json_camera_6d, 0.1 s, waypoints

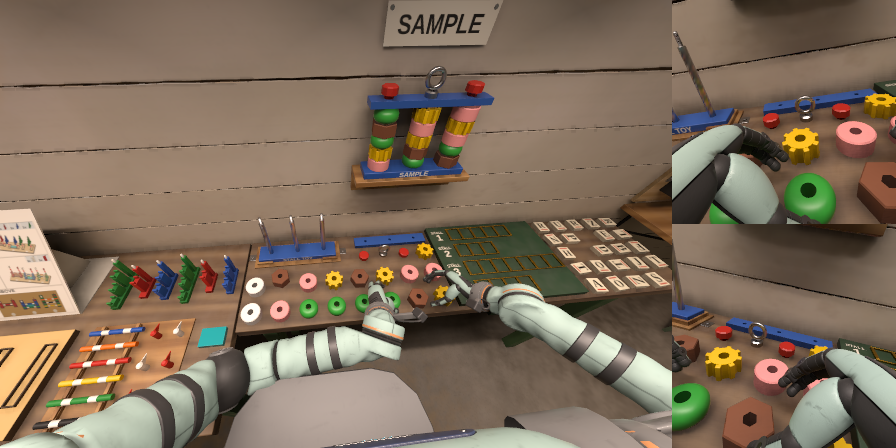R 261 184 615, -58 54 62, 3 -74 67, 57, tips 13 5 105, 18 75 106, 4 74 105. L 142 203 612, 51 37 77, 43 67 -61, 61, tips 13 -3 104, 18 -76 105, 4 -76 105. Base. Head -6 46. Camera 634, 0 -68 -74
{"right": {"position": [0.261, 0.184, 0.615], "rotation": [-0.817, -0.409, -0.406, 0.034, -0.738, 0.674], "gripper": 0.057, "thumb": [0.013, 0.005, 0.105], "index": [0.018, 0.075, 0.106], "middle": [0.004, 0.074, 0.105]}, "left": {"position": [0.142, 0.203, 0.612], "rotation": [0.741, -0.646, -0.181, 0.433, 0.666, -0.607], "gripper": 0.061, "thumb": [0.013, -0.003, 0.104], "index": [0.018, -0.076, 0.105], "middle": [0.004, -0.076, 0.105]}, "base": [0.000, 0.000, 0.000], "head": [-0.101, 0.798]}

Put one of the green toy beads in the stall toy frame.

{"right": {"position": [0.260, 0.184, 0.616], "rotation": [-0.817, -0.409, -0.406, 0.034, -0.737, 0.675], "gripper": 0.057, "thumb": [0.013, 0.005, 0.105], "index": [0.018, 0.075, 0.106], "middle": [0.003, 0.074, 0.105]}, "left": {"position": [0.152, 0.214, 0.630], "rotation": [0.744, -0.644, -0.181, 0.430, 0.667, -0.609], "gripper": 0.062, "thumb": [0.013, -0.002, 0.104], "index": [0.018, -0.076, 0.105], "middle": [0.004, -0.077, 0.105]}, "base": [0.000, 0.000, 0.000], "head": [-0.093, 0.792]}
